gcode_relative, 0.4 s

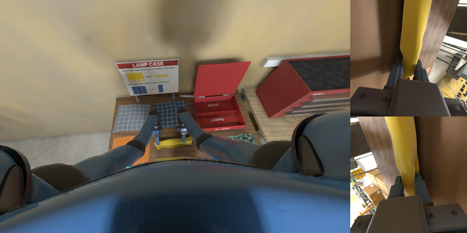R 337 -98 30, -70 0 -72, 72 0 -70, 25. L 338 101 31, -70 -1 -71, -71 0 70, 25. Base. Head -6 63. Camera 94 -6 920, 45 -5 -89, -10 -99 0

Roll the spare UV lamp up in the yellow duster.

T1 G91 G1 X-0.7 Y0.0 Z1.0 A0.0 B-12.6 C0.4 S17.2
T2 G91 G1 X-0.6 Y0.0 Z0.0 A-0.3 B-12.6 C-0.3 S16.9
